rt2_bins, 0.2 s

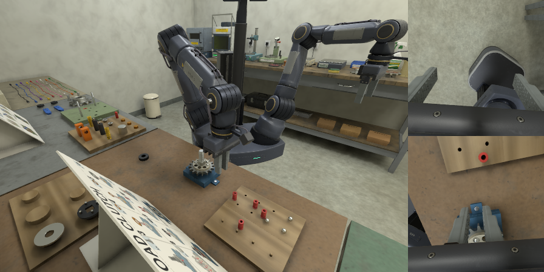R 432 -183 81, 0 0 -100, 56 -83 0, 18. L 272 420 221, 0 0 -100, 48 -88 0, 110. Base. Camera 893 -304 464, -86 13 -49, 15 99 -1

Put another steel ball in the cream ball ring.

0 160 146 126 128 129 109 212 128 128 128 128 128 128 0 128 128 128
